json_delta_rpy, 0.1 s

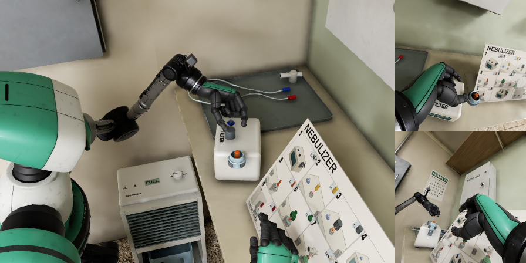R 516 -164 192, 8 96 -26, 31 22 92, 29, tips 15 17 124, 15 77 125, 6 44 74, -10 40 66, -21 39 60. L 544 175 195, 13 -76 -64, -98 -20 4, 22, tips 15 -21 125, 15 -73 125, 6 -43 74, -10 -40 66, -22 -39 59. Base. Camera 363 -643 867, 8 77 -64, 99 -15 -7

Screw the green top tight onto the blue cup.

{"left": {"position": {"x": 4.1, "y": 23.6, "z": -0.3}, "rotation": {"roll": -0.4, "pitch": -0.3, "yaw": 3.5}}}
